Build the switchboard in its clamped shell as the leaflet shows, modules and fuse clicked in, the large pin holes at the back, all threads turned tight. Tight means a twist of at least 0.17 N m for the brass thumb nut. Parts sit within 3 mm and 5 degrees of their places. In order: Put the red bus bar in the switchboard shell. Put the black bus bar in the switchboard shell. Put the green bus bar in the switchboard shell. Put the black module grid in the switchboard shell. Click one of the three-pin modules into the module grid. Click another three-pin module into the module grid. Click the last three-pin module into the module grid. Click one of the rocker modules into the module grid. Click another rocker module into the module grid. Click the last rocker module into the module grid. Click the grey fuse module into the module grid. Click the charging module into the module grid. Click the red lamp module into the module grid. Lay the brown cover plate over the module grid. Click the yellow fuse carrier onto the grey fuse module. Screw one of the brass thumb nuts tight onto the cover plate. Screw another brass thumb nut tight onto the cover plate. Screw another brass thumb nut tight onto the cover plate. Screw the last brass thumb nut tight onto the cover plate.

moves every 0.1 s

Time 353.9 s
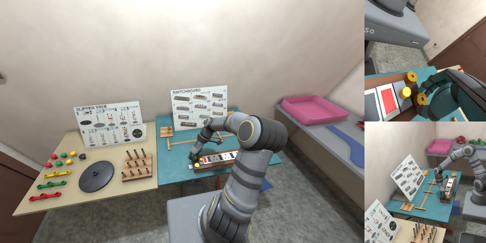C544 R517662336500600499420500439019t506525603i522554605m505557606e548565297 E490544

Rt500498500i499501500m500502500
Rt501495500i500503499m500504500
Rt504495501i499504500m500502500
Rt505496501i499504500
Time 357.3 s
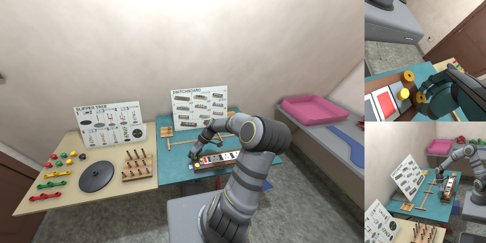C544 R517662337500600499414500450014t508527603i521554605m503553605e549564295 E490544

Rt499500500i500499500m502501501
Rt499499500i501500500m502502501
Rt499498500i500501500m502503500
Rt500498500i500501500m501503500
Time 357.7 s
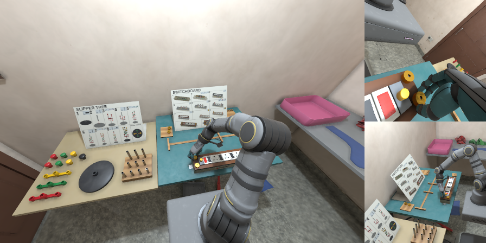C544 R517662337500600499413500450019t507525603i522556605m505556606e549564295 E490544

Rt500497500i499502500
R500500500t503494501i499505500m500505500
Rt504494501i499505500
Rt504495501i499503500m500502500
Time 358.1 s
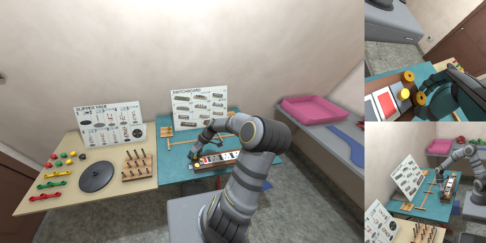C544 R517662337500600499413500450029t510520604i521561605m506561606e549564295 E490544

Rt503498500i499500500
Rt502499500
hold
R500493500
R500480500
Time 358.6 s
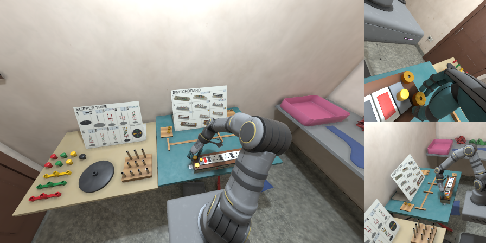C544 R517661337500600499413500450029t512519604i520560605m506560606e549564295 E490544

R499472503500501500500t501500500
R498472507500502500500
R497479509500502500500
hold
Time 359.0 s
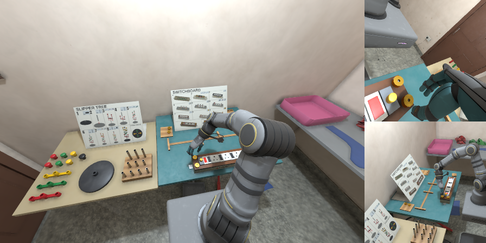C544 R516652339500600499412500452029t513519604i520560605m506560606e546561291 E490544

hold
hold
R500500501
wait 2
B498508500
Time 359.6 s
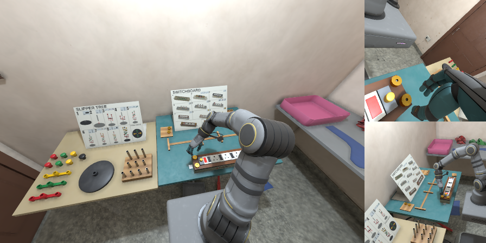C544 R515652339500600499412500452029t513519604i520560605m506560606e546561291 E490544

B494522500
B490537500
B487548500
B485554500
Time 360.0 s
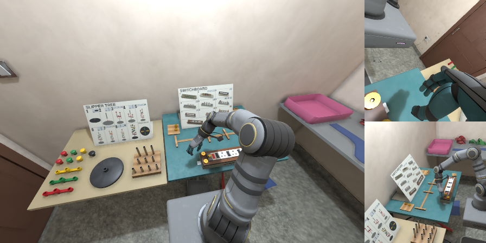C544 R515652339500600499412500452029t513519604i520560605m506560606e549561292 E490544

B485554499
B486549499
B489539500
B493526500
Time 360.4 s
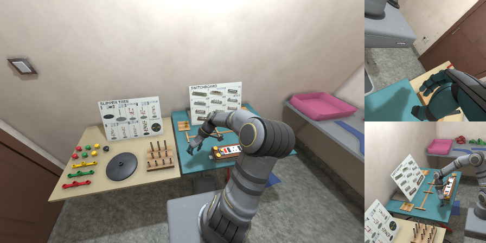C544 R516652339500600499412500452029t513519604i520560605m506560606e549561292 E490544

hold
hold
hold
hold
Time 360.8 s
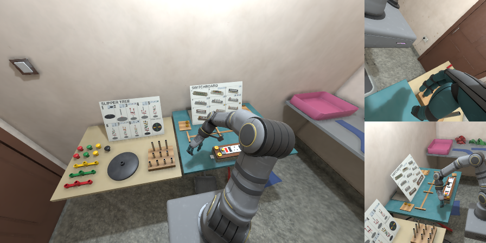C544 R516652339500600499412500452029t513519604i520560605m506560606e546561291 E490544

hold
hold
R500500502500501500500t500499500
R499501510500504500500i500501500m500501500
R498503521500509500500
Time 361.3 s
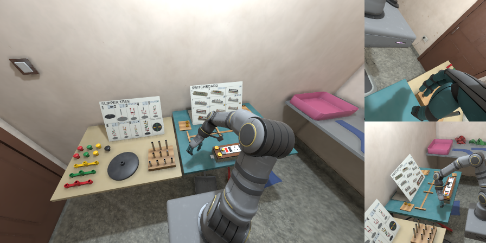C544 R515652340500600499412500453030t513518604i520560605m506560606e546561292 E490544

R497505536500514500500
R495507549500519500500
R494508560500524500500
R493509567501527500500
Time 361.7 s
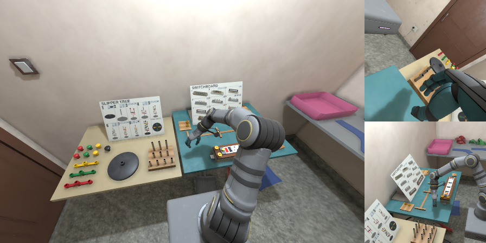C544 R514654354500600499404500471031t513518604i520561605m506561606e548567300 E490544

R493510570501529500500
R492510571501530500500
R492510572501530500500
R492509572502530500500
